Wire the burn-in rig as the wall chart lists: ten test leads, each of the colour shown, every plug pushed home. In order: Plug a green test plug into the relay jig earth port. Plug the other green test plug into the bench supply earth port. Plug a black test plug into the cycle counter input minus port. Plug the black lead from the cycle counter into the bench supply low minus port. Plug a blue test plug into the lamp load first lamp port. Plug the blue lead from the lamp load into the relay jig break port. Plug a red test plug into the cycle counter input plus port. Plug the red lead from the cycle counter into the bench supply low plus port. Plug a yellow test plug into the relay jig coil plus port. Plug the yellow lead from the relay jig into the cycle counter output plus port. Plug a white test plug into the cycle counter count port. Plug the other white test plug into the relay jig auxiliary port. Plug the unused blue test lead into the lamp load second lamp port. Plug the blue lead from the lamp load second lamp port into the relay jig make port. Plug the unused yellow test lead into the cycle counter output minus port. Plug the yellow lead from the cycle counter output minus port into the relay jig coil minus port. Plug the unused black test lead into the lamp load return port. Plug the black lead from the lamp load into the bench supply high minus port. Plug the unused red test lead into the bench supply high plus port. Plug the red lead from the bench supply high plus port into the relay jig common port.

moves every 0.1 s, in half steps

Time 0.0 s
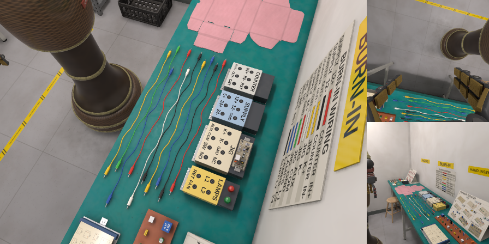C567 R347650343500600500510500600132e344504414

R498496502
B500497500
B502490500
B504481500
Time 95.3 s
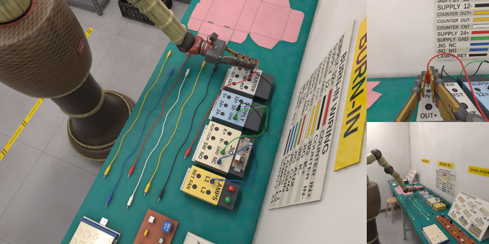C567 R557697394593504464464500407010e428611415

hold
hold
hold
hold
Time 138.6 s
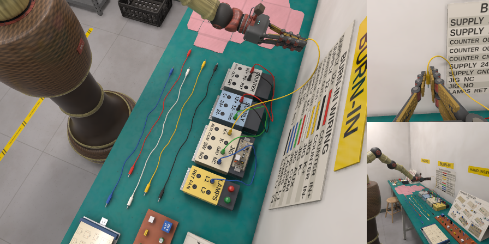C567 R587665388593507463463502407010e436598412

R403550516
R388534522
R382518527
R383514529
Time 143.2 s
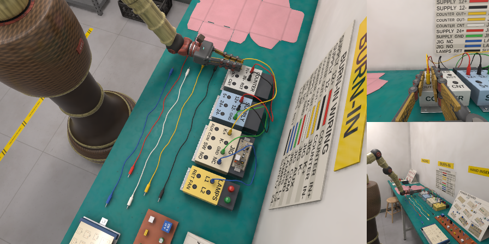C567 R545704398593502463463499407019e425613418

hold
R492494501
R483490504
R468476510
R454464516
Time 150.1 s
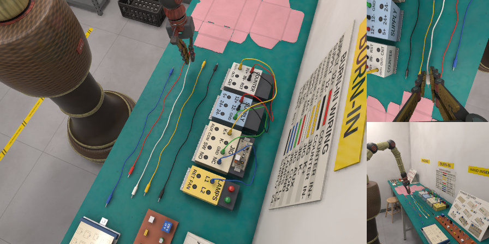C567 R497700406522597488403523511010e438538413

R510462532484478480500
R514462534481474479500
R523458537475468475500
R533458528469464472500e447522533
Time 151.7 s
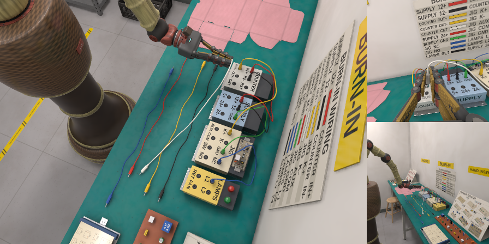C567 R531683386592516464462512408010e421579410

R516560470469498488500
R517558478481500491500
R515548482490502497500
R512530483
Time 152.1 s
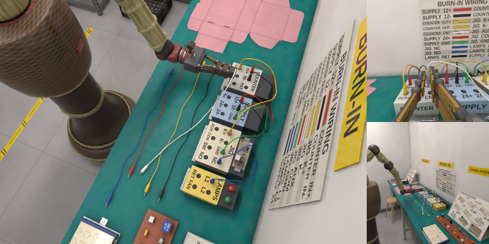C567 R537694382593503464464501407010e426599408

R508516487
R505506491
Re496514497
hold
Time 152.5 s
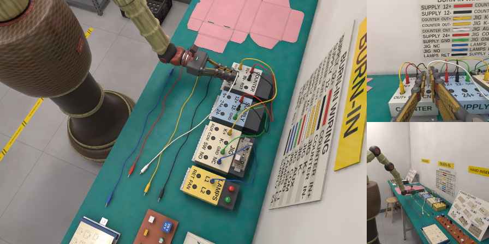C567 R538697380593503463463500407010e426602407

hold
hold
R496506499498500500500
R494514499496500497500
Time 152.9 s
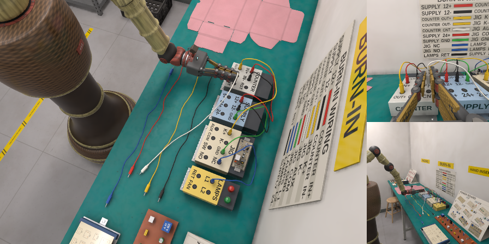C567 R538698380593503463463500407010e426602407

R496514499496500497500
R498508500
R498504500
R496506497
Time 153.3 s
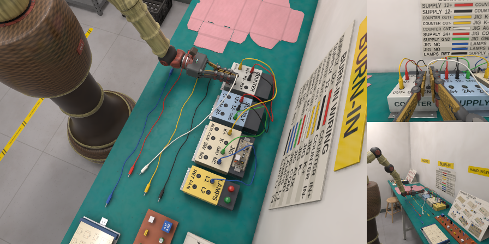C567 R538701380593502463463498407010e426606407

R496508497502500502500
R496514499
R494516499501500504500
R494518499501500504500
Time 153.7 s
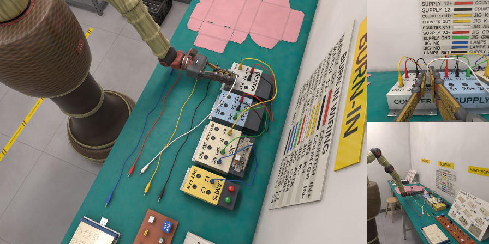C567 R538702380593502463463498407010e426608407

R494518499503500506500
R492520501
R492522501503498506500
hold
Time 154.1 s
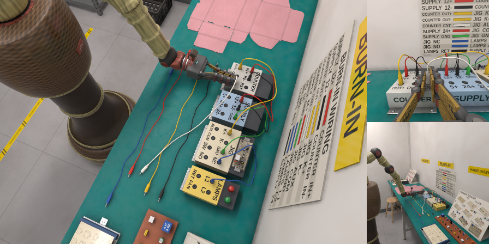C567 R538704380593503463463499407010e426609407

R492512499501500504500
R494508499500500502500
R496502499500500500500
R496498499
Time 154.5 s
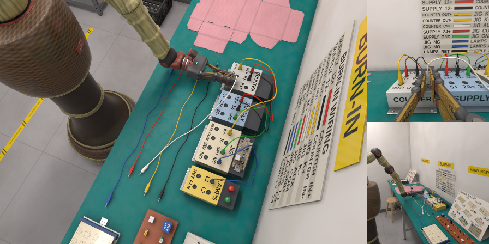C567 R538704380593502463463498407010e426609407

R496496497500498500500
hold
R496496497500500500500
hold
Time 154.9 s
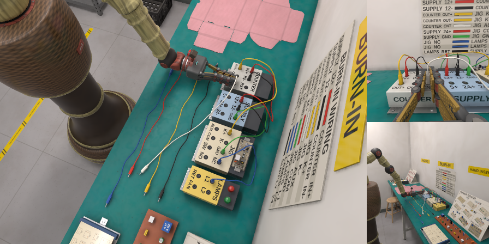C567 R538704380593502464464498407010e426609407

hold
R498496500500500500510
R498496500500500500509
hold
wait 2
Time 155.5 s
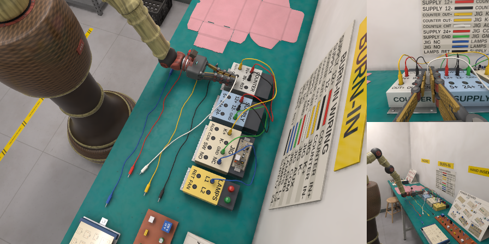C567 R538704380593502463463498407012e426609407

R496496497
hold
hold
hold
R492494501
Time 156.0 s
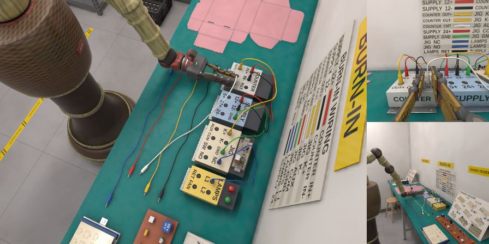C567 R538704380593502463463498407019e426609407

R483490506
R466478512
R454464514502500498500
R442450509512502498500
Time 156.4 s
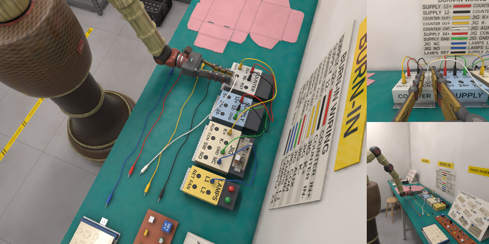C567 R532700383593502464464499407019e424603409

R438444498525506497500
R439450476545510496500
R441462456563514494500
R446472438576520490500
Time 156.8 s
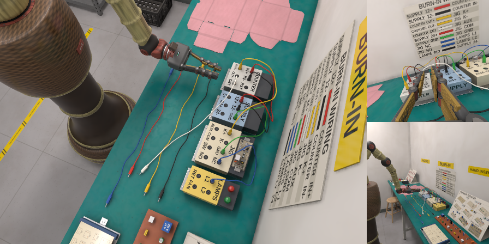C567 R519690379591512460458528413019e418585407

R447480428584528489500
R447486425584534487500
R447486426582540487500
R447492428578546488500
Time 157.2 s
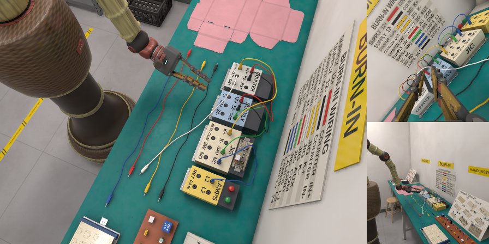C567 R508688364583531454449574456019e411570401

R449492429570550487500
R451498431562556488500
R451502431556562489500
R450502433550566488500
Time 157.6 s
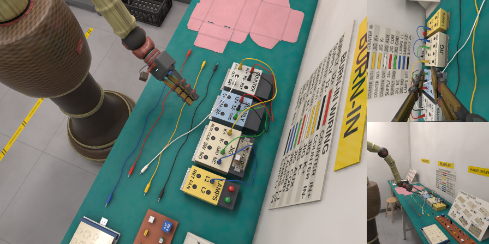C567 R497688349567548443451586516019e407560398

R450504435544568486500
R448504435541570481500
R448504435539570479500
R448504433542570475500
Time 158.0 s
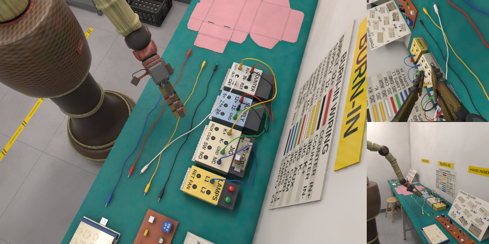C567 R487689336543561433482578560019e408556394

R448506433544572471500
R448508433549572468500
R450506435551574466500
R448506435549576468500
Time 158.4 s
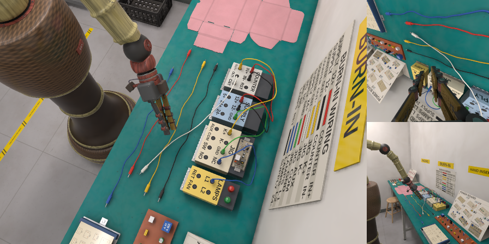C567 R476691321525576440535551579019e406551385

R450506437546578472500
R453510441544580475500
R459512446540582475500
R463518457537584477500
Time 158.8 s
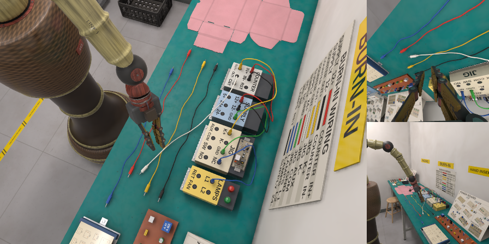C567 R467694308511589457583515553019e409546370

R466520463535584480500
R472522470535584482500
R473524474532586484500
R475524475530586488500
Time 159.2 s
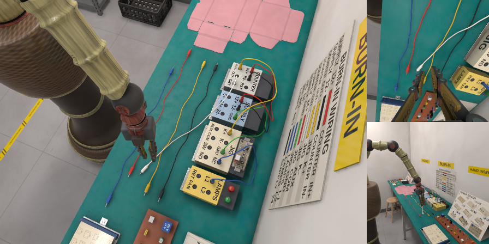C567 R461700301503597477600495494019e412546354

R477524477529584494500
R480524481525572497500
R486522486518556498500
R489516492510534499500
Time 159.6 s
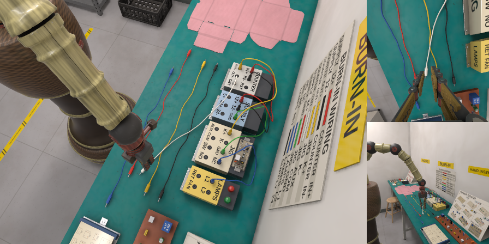C567 R457706296498600495583499444019e412554344

R492510497504518501500
hold
R500498502
hold
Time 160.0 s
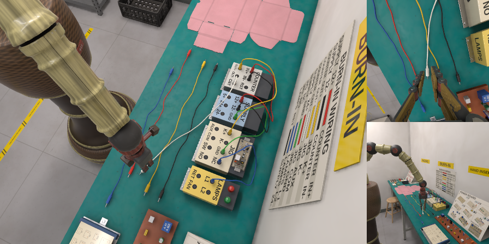C567 R456707295498600497578500437019e412556343

hold
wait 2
R497496504
hold
R499494504
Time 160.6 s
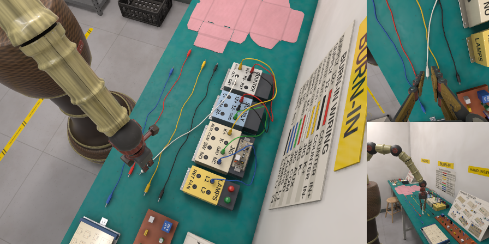C567 R456708296498600497578500437019e412556343

hold
hold
hold
R497508504
R496522503
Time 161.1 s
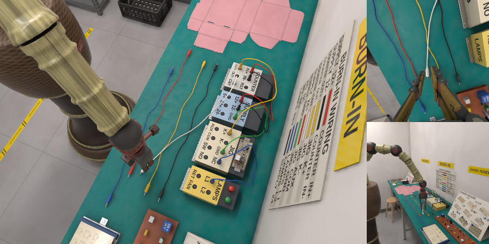C567 R456708296498600497578500437019e412556343

R496536503
R497540504500502500500
R497536504
R498524502
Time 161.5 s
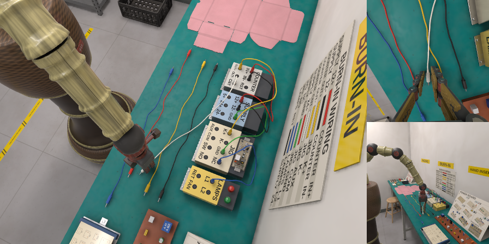C567 R456717296497600498577501437019e414563341

R498512502
R497504504
R496502503
hold
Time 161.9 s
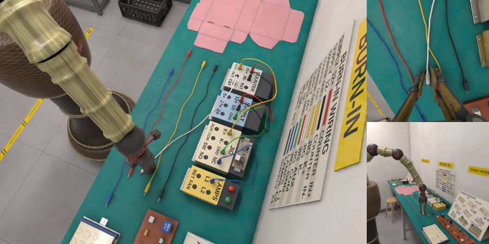C567 R456718296498600497577500437019e414564341

hold
R497502504500500500481
hold
hold
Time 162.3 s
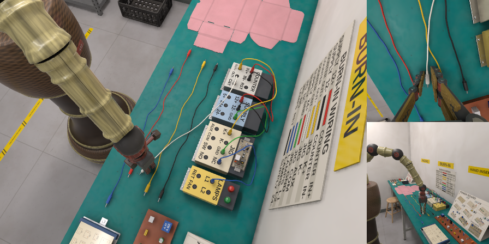C567 R456719296499600497577499437019e414564341

hold
hold
hold
hold
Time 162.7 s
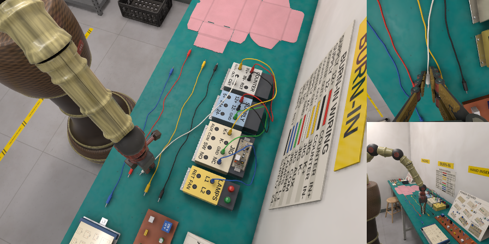C567 R456719296499600497577499437011e414565341

hold
hold
hold
hold
hold
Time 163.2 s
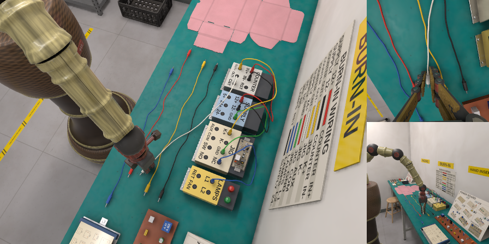C567 R456719296499600497577499437010e414564341

R495488505
R497470506502500500500
R509440505501504494500
R521418509500508488500
